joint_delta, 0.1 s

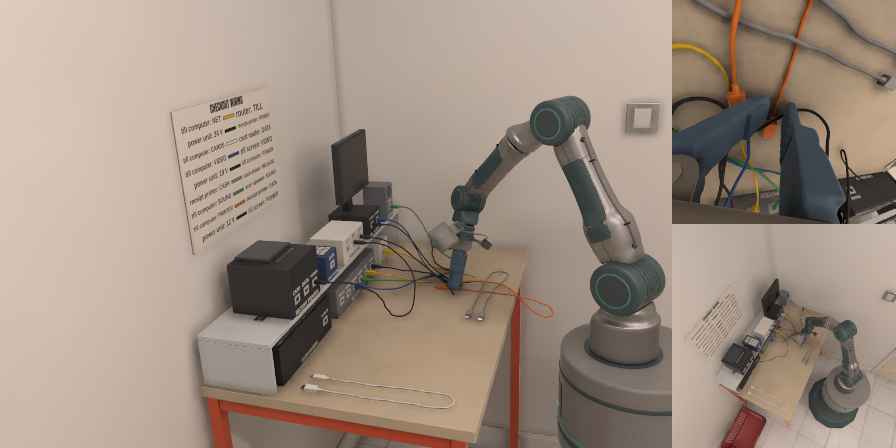R joints 25 22 115 25 49 -48, 486 -122 838, 9 31 -95, -12 95 30, 20. Torso joints 31. Base. Camera -43 1478 1594, 46 -83 -31, -88 -46 -8

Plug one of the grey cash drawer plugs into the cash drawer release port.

R513484540609430401500 B500500500
